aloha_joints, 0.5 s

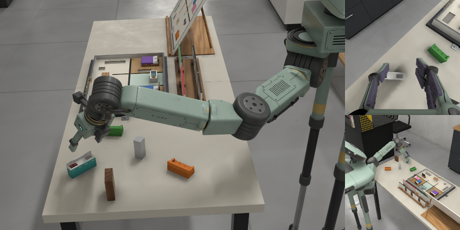R joints -56 91 67 56 77 87 46, 887 221 82, 37 -42 -83, -74 -67 1, 65. Torso joints 557. Camera 661 1231 838, -1 -83 -56, -100 4 -3
[-0.969, 1.586, 1.172, 0.969, 1.345, 1.513, 0.805, 0.55, 0.557]

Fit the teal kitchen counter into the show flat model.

[-0.901, 1.599, 1.163, 0.739, 1.331, 1.546, 0.997, 0.82, 0.557]
